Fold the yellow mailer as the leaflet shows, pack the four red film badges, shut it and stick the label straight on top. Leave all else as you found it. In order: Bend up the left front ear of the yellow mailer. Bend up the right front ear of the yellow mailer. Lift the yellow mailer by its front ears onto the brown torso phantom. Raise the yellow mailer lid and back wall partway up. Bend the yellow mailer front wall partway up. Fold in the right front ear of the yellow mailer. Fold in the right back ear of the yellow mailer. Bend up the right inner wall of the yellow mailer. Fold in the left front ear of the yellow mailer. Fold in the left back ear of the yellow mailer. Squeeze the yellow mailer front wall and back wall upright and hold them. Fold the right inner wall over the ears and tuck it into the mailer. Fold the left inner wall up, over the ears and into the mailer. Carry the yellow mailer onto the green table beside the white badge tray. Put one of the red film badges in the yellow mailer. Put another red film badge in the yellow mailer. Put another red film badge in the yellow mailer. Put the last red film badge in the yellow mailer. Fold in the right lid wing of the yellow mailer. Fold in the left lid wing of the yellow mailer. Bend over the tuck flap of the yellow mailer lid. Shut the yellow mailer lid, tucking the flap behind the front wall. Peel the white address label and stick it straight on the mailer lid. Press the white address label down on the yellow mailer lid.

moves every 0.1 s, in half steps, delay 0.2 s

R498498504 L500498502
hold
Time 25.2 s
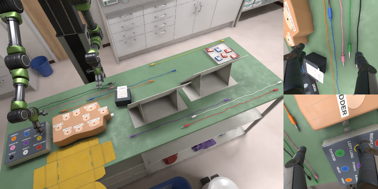C554 R305743379500600500513500401126t500425646i512574647m488574647e291657441 L395743461506588452489548587126t500575645i512426647m488426647e383696557

hold
hold
R500496504
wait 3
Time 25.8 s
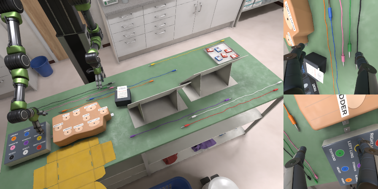C554 R305743379500600500513500401126t500425646i512574647m488574647e291656441 L395743461506588453489548587126t500575645i512426647m488426647e383696557

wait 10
R498496500498504500500t500501500i500499500m500499500 L498498494498498502500t500499500i500501500m500501500
R491488482490520502500t500509500i500491500m500491500 L487484456490490508500t500491500i500509500m500509500
R485478460480540507500t500512500i500488500m500488500 L475468413480480515500t500488500i500512500m500512500
R480466447474556507500t500511500i500489500m500489500 L467450379473474521500t500489500i500511500m500511500
R480458443474562507500t500510499i500490499m500490499 L462442367471470525500t500489500i500511500m500511500
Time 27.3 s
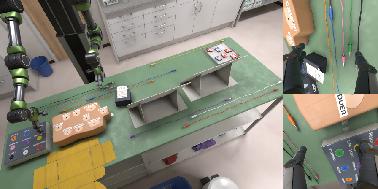C554 R304742377499600497507498400120t500430646i512568647m488568647e290658442 L394742457506587450485550585121t500570646i512432647m488432647e383697554

R481450449474564505500t500511500i500489500m500489500 L458436367473470529500t500489500i500511500m500511500
R483442452476566503500t500511500i500489500m500489500 L454430369475470533500t500489500i500511500m500511500
R489434458476566499500t500512500i500488500m500488500 L454426373479468537500t500489500i500511500m500511500
R495424460476566497500t500503500i500498500m500498500 L454422375483468539500t500489497i500511496m500511496
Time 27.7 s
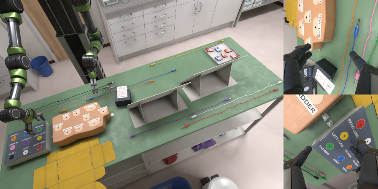C554 R301735367492598484473483405093t500444646i512554647m488554647e287662444 L388732435504579438464559573093t500556646i512446647m488446647e385699539

R505416464478566493500t500513500i500490500m500490500 L452420375487466540500t500489493i500511492m500511492
R513406464478566491500t500502500i500499500m500499500 L452418375491466540500t500488487i500513486m500513486
R523400465480564487500t500512499i500490500m500490500 L454418375495464542500t500489488i500510490m500510490
R531398469481560483500t500499499i500500499m500500499 L456416375501464544500t500494499i500504500m500504500
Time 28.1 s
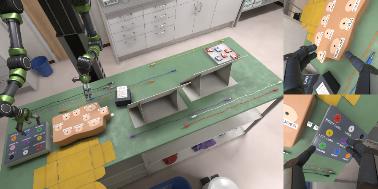C554 R300723360486596476440472425072t500456646i512545647m488545647e286665447 L380720414500573431439554558064t500542641i512461641m488461641e386699520

R539398473483554480500t500498499 L460416375509460548500t500499497i500501497m500501497
R545398477485550478500 L466414373517458550500t500498499i500501499m500501499
R551398481487546476500 L474414371525454549500t500488494i500508496m500508496
R556400484489542474500 L482412368535450549500t500499496i500500497m500500497
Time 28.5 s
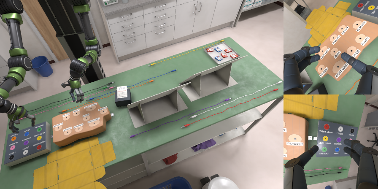C554 R306706354486594471416473453069t500457645i512543646m488543646e287665447 L373706392497574433416535542049t500534634i512468635m488468635e387693499

R560402488491538474500 L492410372543446549500t500499499i500501499m500501499
R562402492491536472500 L501406378551444547500t500504499i500498498m500498498
R562402496493532472500 L509400394557442544500
R560406500495530472500 L513400412559444540500
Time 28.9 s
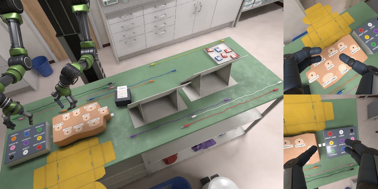C554 R314692351491594468405482474071t500456645i512544646m488544646e288664446 L370694373493583445403507523042t500530630i512470632m488470632e388683479

R544432503497520478500 L512424446543460529500
Lt500501500
L502484496508492506500
hold
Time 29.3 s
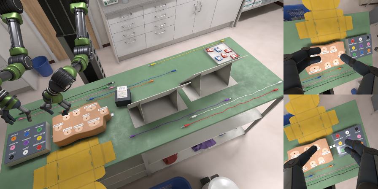C554 R324677350500594466400497492071t500456645i512544646m488544646e291662445 L372678357484595472403480488044t500531629i512470630m488470630e392659456

hold
hold
hold
hold
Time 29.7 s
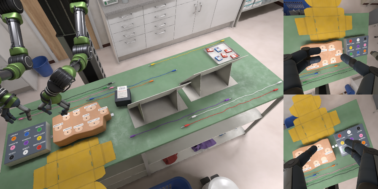C554 R325676350501594466400498493071t500456645i512544646m488544646e291662445 L372677356483595473403479486045t500532630i512470630m488470630e392658455

R498498504 L500498506
hold
hold
hold
hold
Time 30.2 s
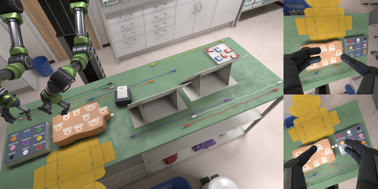C554 R324676350501594466400498493071t500456645i512544646m488544646e291662445 L372677357483595473403479486045t500532630i512470630m488470630e392659455

B500499501
B504493508
B512482521
B520469536
B527459547
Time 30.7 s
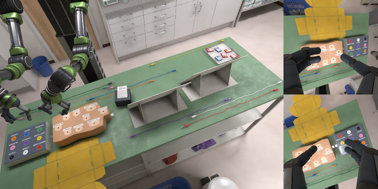C554 R326676350501594466400498491071t500456645i512544646m488544646e291662441 L374677357484595473403479485045t500532630i512470630m488470630e391659455

B532453554
B534451557
R500498502 B532453556
B528458550
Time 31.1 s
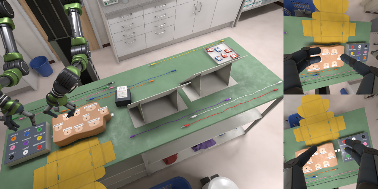C554 R338676336506594466403499477071t500456645i512544646m488544646e290661421 L384677350488595471407479471045t500532630i512470630m488470630e388658450

B522467540
B515479527
B506492512
hold
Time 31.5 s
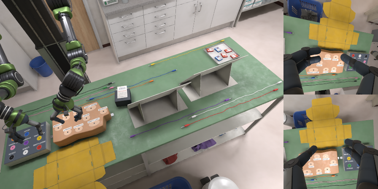C554 R352676325511594468407499464071t500456645i512544646m488544646e293662406 L395678345492595470411479458045t500532630i512470630m488470630e386659446

hold
hold
hold
hold
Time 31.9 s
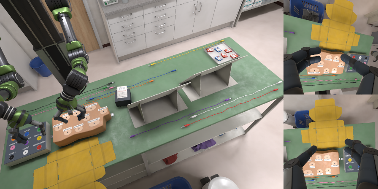C554 R354675327511594467407498463071t500456645i512544646m488544646e293662406 L397677347492595469412479458045t500532630i512470630m488470630e386659446

hold
hold
hold
hold
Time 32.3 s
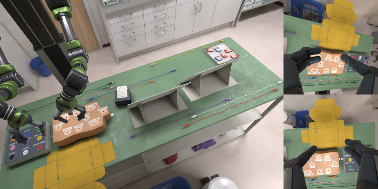C554 R353676325511594468407498463071t500456645i512544646m488544646e293662405 L397678345492595469412479458045t500532630i512470630m488470630e386659446

hold
hold
hold
hold
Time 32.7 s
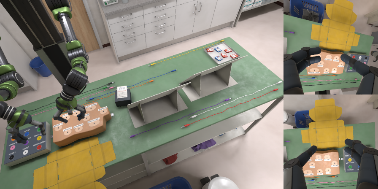C554 R354676326511594468407498463071t500456645i512544646m488544646e293662405 L397677346492595469412479458045t500532630i512470630m488470630e386659446

R498504502 L498504502
R498512504e502510498 L498512504e502510496
R498524504e502524496 L498524504e502522496
R498538504e502538496 L498538504e502536496
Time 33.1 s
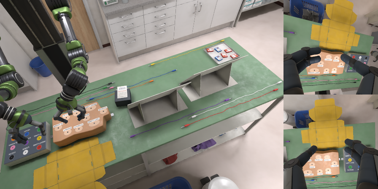C554 R353676325511594468407498463071t500456645i512544646m488544646e293662406 L397678346492595469412479458045t500532630i512470630m488470630e386659446

R500548502e502544496 L500548502e502544496
R500560502e500552498 L500560502e502550498
R498564502e500554500 L500564502e500554500
R498560502e500554500 L498560504e500552498
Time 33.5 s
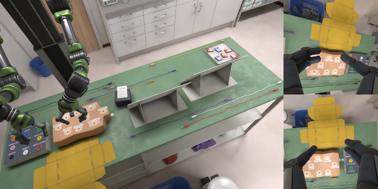C554 R353683326511594468407498463071t500456645i512544646m488544646e293670406 L397685346492595469412479458045t500532630i512470630m488470630e386667446

R498556502e500552498 L498556504e500550498
R498552504e502550498 L498552504e502550496
R498554504e502550498 L498554502e502550496
R498552502e502550496 L498552502e502548496
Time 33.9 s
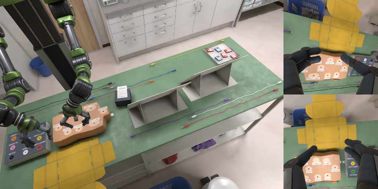C554 R353693326511594468407498463071t500456645i512544646m488544646e293679406 L397695346492595469412479458045t500532630i512470630m488470630e386676446

R500552502e502550496 L498552502e502548496
R500554502e502550496 L498554502e502550496
R500554502e502552498 L498554504e502550498
R498552502e502550498 L498552504e502550496
